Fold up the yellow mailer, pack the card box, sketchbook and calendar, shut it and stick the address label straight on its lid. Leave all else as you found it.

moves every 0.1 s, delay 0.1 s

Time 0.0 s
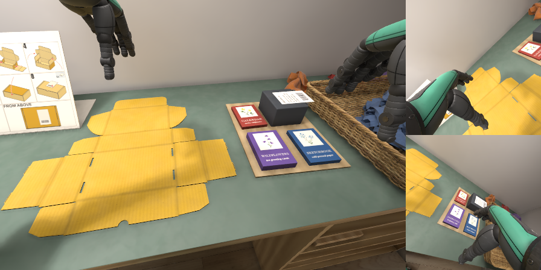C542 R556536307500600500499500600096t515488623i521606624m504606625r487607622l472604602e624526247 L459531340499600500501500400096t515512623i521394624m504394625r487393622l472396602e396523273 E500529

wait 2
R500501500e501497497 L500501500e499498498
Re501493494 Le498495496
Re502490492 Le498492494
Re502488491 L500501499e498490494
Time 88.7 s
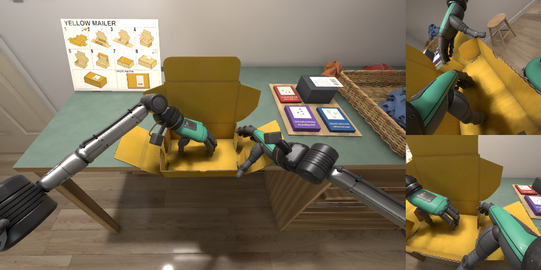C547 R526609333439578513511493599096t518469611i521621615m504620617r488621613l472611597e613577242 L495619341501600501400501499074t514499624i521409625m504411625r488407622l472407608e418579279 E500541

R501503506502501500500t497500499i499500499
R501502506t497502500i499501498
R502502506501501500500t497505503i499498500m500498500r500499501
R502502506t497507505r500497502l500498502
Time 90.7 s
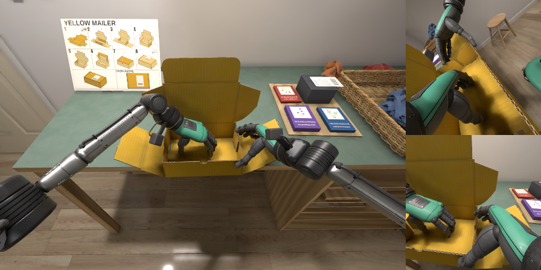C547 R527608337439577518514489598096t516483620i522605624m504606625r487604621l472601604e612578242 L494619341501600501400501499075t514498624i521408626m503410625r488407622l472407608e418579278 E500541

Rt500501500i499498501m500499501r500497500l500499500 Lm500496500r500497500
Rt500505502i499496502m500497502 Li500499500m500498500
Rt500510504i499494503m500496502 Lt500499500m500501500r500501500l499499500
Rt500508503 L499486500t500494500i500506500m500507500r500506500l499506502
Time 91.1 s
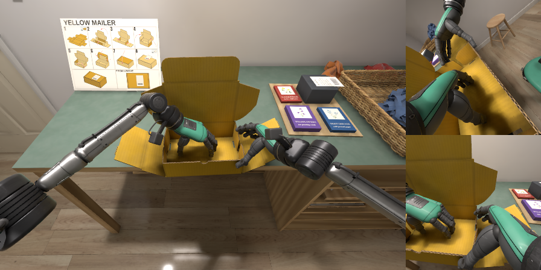C548 R527608337439577518514488598096t515482619i521607624m504606625r487602621l473598605e612578242 L494619340500600500400500499085t515503624i521403625m504403625r488403622l473406607e418578278 E500541

Rt500504501i500497501m500499500r500499500 L499465501t500488500i500512500m500512500r500512500l500505502
Rt500502501i500497501m500498500r500497500l499502499 L498451501t500488500m500512500r500512500l500508501
Rt500499500i500499500 L497448500t500499500i500499500m500501500r500505500l500502500
Rm500499500 L487453500500500499500t500490500i500504500m500502500r500504500l500504500
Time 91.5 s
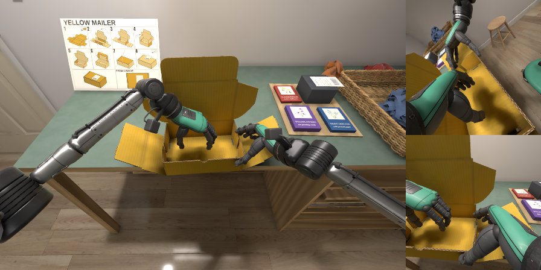C548 R527608337439577518514488598096t515488622i522602625m504603626r487601621l473597606e612578242 L494609340500600500400500499069t515495624i521412626m504412625r488411622l472410609e417575280 E500541

Rt500499500l499502499 L472462500500500497500t500498500i500503500m500503500
Rr500499501l499501499 L459473500499500495500t500496500i500504500
L452482500499500494500t500498500m500501500
Rr500499500 L449487500499500493500t500486499i500506500m500503500
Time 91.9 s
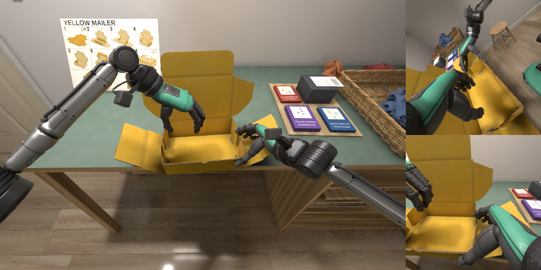C548 R527608337439577518515488598096t515486622i522602625m504603626r487598621l473596607e612578242 L483589340504600501400504499057t515489624i521416626m504417625r488417622l473415609e410570280 E500541

L448489499499500493500t499500500i500502500m500501500
L447492500501500493500t500497500i500503500m500503500
L447497502502499492500t500507500i500499500m500500499
L447504503504499490500m500499500
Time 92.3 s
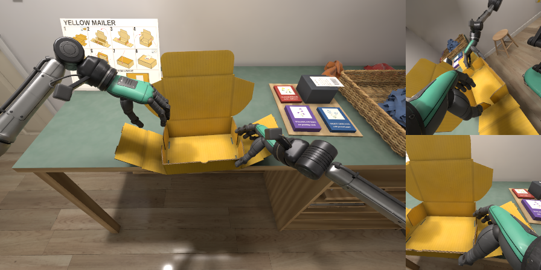C548 R527608337439577518514488598096t515486622i522602625m504603626r487597621l473594607e612578242 L461584340515599502401515499050t515484624i521419626m504418626r488417622l473416609e398569271 E500541

L447510505506498489500m500499500
L448514506507498489500t500502500
L449516506507498489500
L455523504506498487500
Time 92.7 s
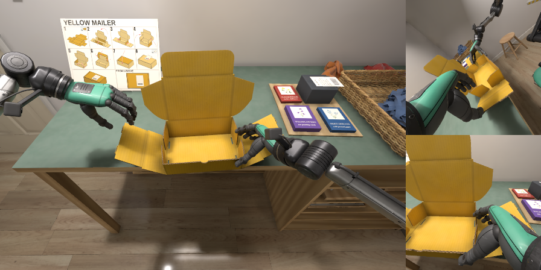C548 R527608337439577518515488598096t515486622i522602625m504603626r487597621l473594607e612578242 L442586342530595509405530498054t515487624i521419626m504418625r488417622l473416609e391570260 E500541

L464533503504498484500
L481542502502499485500
Rt500499500 L500546501501500489500
L508536500500500494500e511511502
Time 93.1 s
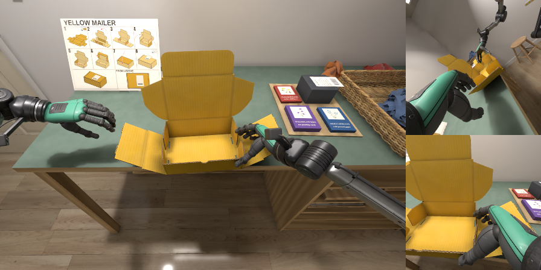C548 R527608338439577518515488598096t515486622i522602625m504603626r487597621l473594607e612578242 L425597344549585518414550499055t515488624i521419626m504418625r488417622l473416609e393575257 E500541

L506516500
R500500500
Rt500501500
hold
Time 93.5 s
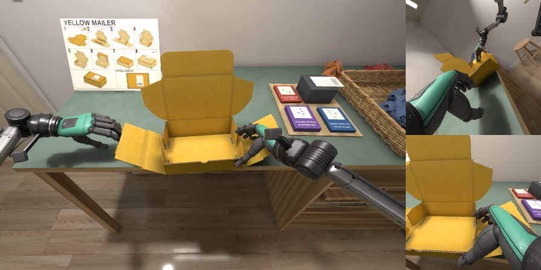C548 R527608338439577518515488598096t515484622i522602625m504603626r487597621l473594607e612578242 L427609344556581518418557499055t515488624i521419626m504418625r488417622l473416609e396578258 E500541

L507501500500498500500
L517501499500494500500
L521496499500493500500
L520488500
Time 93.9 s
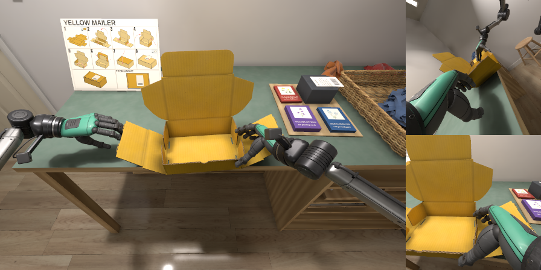C548 R527608338439577518514488598096t515485621i522602625m504603626r487597621l473594607e612578242 L429609344556581520418557497055t515488624i521419626m504418625r488417622l473416609e395579255 E500541

L519484501
L519484502
L520484502500500501500
L521484501500500502500
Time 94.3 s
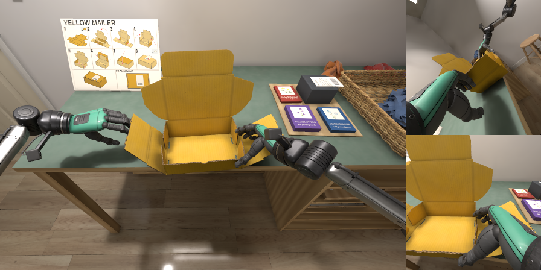C548 R527608338439577518515488598096t515485621i522602625m504603626r487597621l473595607e612578242 L438604344554581522418557493055t515488624i521419626m504418625r488417622l473416609e395580253 E500541

L521486501500500502500
L522488502500500502500e499497504
L523489502500500502500
L523490502500500503500
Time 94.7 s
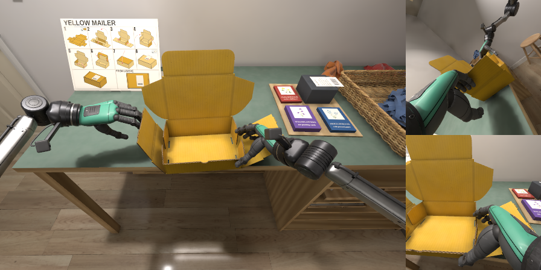C548 R527608338439577518515488598096t515485621i522602625m504603626r487597621l473595607e612578242 L448598345551583522416554493055t515488624i521419626m504418625r488417622l473416609e395580254 E500541

L518493501
Lm500499500
hold
L500500500
